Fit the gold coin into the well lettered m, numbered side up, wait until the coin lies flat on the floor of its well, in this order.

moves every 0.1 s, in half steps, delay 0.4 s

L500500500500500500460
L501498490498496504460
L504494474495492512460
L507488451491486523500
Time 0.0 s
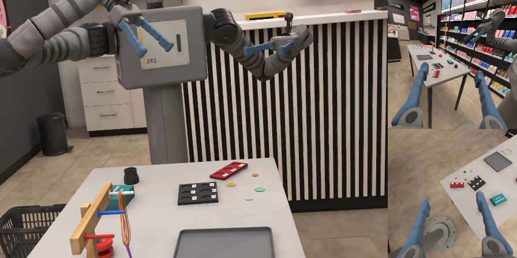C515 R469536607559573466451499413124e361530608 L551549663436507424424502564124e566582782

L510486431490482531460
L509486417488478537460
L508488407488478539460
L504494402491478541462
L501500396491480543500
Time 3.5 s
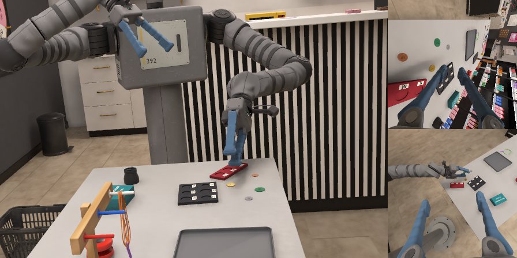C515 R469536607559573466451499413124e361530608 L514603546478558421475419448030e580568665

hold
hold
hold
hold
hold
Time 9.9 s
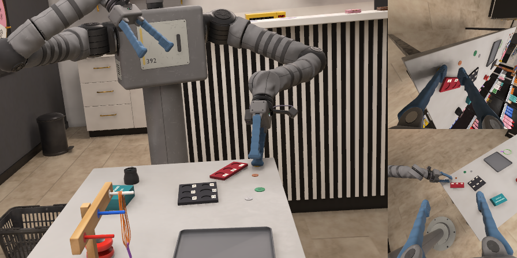C515 R469536607559573466451499413124e361530608 L533615578479571432478429433029e598564687

L502506532
L499496520
L501488512500498500500
L503484516496488502500
L506488528490478503500
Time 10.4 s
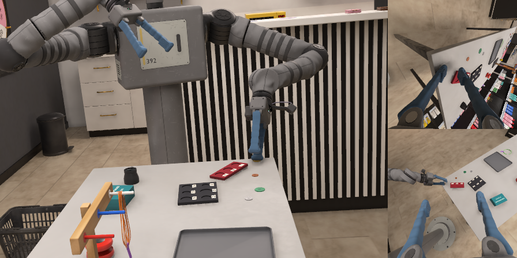C515 R469536607559573466451499413124e361530608 L534615590479570432478429433029e602563696

L508494540484468503500
L509500542482464503500
L508510534478470503500
L505522522478480501500
L503532512478490501500
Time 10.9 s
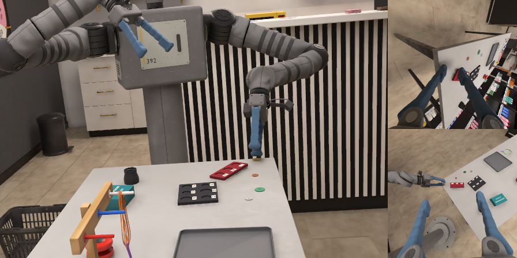C515 R469536607559573466451499413124e361530608 L534613594484568429484427434030e603563700

L500534504482496501500
L500526500488498501500
hold
hold
hold
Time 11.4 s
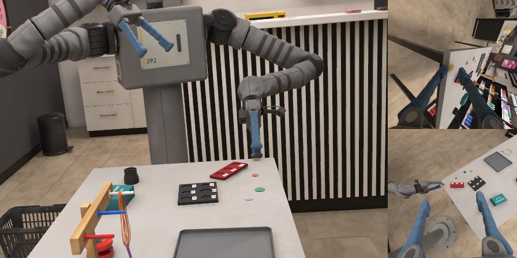C515 R469536607559573466451499413124e361530608 L536617600495556417497417444030e601572709

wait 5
L497508490504500500500
L497514482508500499500
L497518480510500499500
L497518488
L500518494
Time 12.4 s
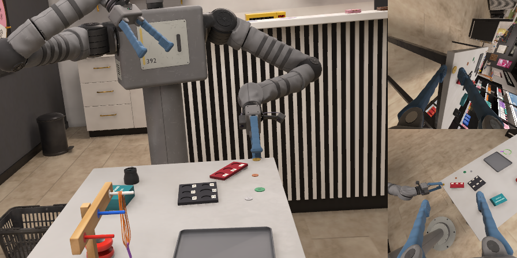C515 R469536607559573466451499413124e361530608 L536620600496553415497415447030e599575711

L498516498500500500500
L500512502492500501500
L500508506484500501470
L501506508486500501500
L500504506492500501500
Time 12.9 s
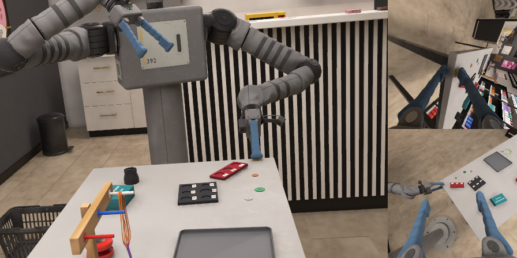C515 R469536607559573466451499413124e361530608 L535623597496557418497418443030e598576708

L500504504
L500506502
hold
L500514500
L500520498
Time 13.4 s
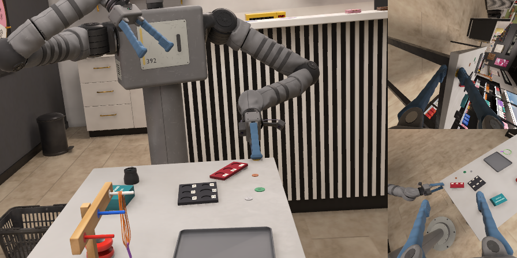C515 R469536607559573466451499413124e361530608 L535623597496550413497413450028e597579711

L500518498e500500494
L500512498
L500506498
L500500498
L500494498
